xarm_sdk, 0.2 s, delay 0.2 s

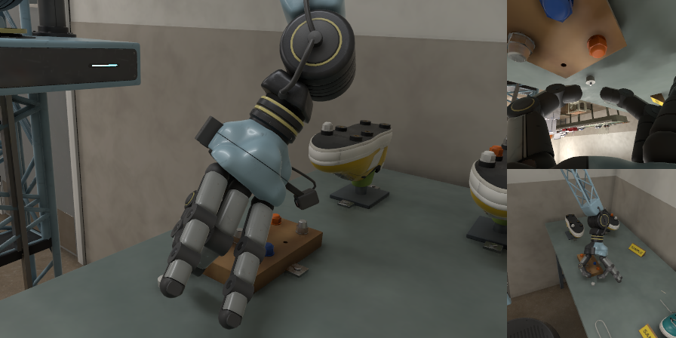R 520 -26 838, -30 -49 -82, 74 -66 13, 26, tips 0 -26 158, 30 125 157, 0 23 160, -30 125 157. Camera 819 -349 1083, -52 80 -30, 83 55 6
arm.set_servo_cartesian([520.2, -25.5, 837.7, 170.9, 34.3, 43.0])
arm.set_gripper_position(147)
arm.move_thumb(0.0, -26.3, 158.2)
arm.move_index(30.3, 124.8, 156.8)
arm.move_middle(0.0, 23.4, 160.3)
arm.move_ring(-30.3, 124.8, 156.6)

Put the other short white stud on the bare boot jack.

arm.set_servo_cartesian([518.7, -26.8, 831.7, 170.4, 34.5, 42.6])
arm.set_gripper_position(146)
arm.move_thumb(0.0, -26.5, 158.8)
arm.move_index(30.3, 124.4, 157.2)
arm.move_middle(0.0, 24.1, 160.4)
arm.move_ring(-30.3, 123.9, 157.2)
